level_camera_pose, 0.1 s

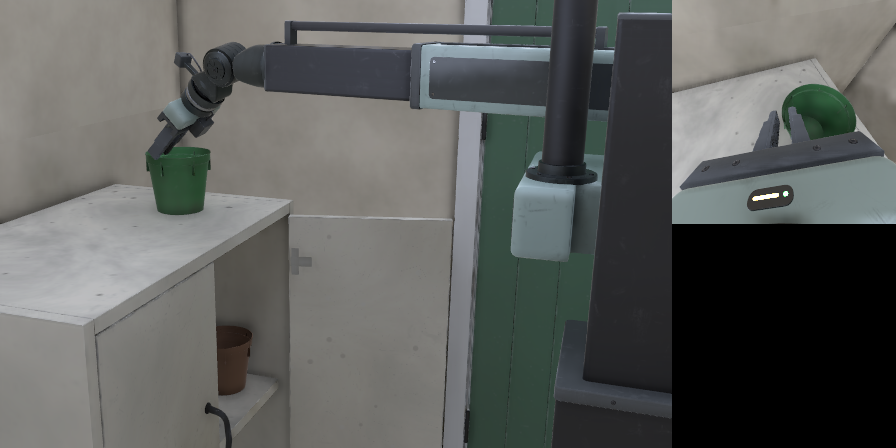R -338 273 1535, -58 67 46, 48 -17 86, 18. Camera 828, 0 26 96, 100 -1 0
R416568634442567546548483586018

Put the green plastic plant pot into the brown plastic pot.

R415571634444571544548484586016
